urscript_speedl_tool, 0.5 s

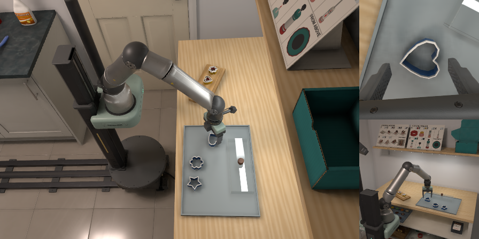R 79 1150 705, 0 100 0, 46 0 -89, 80. Camera 2087, -6 82 57, 100 7 0

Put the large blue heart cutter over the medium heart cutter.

speedl(in_tool([0.000, 0.000, 0.017, 0.00, 0.00, 0.00]), a=5)
rq_move(69)
